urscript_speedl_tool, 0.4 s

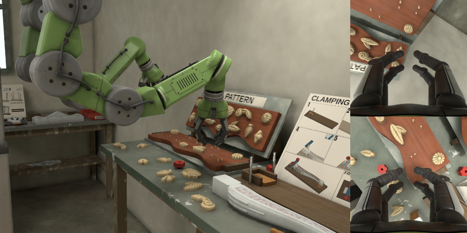R 120 259 1078, 1 94 35, 100 1 -4, 22, tips 18 -19 146, 18 19 147, -18 20 147, -18 -20 147. L -44 164 1476, 46 80 40, -78 13 62, 19, tips 19 18 147, 18 -18 147, -18 -18 147, -18 17 147. Base. Camera 371, 0 17 99, 100 -2 0

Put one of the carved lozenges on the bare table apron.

speedl(in_tool([-0.101, -0.122, -0.014, -0.28, -0.34, 1.16]), a=5) # right
rq_move(211) # right
set_thumb([0.000, 0.000, 0.000]) # right
set_index([0.000, 0.000, 0.000]) # right
set_middle([0.000, 0.000, 0.000]) # right
set_ring([0.000, 0.000, 0.000]) # right
speedl(in_tool([0.000, -0.001, 0.001, 0.00, 0.00, 0.00]), a=5) # left
rq_move(215) # left
set_thumb([0.000, 0.000, 0.000]) # left
set_index([0.000, 0.000, 0.000]) # left
set_middle([0.000, 0.000, 0.000]) # left
set_ring([0.000, 0.000, 0.000]) # left
set_base([0.000, 0.000, 0.000])
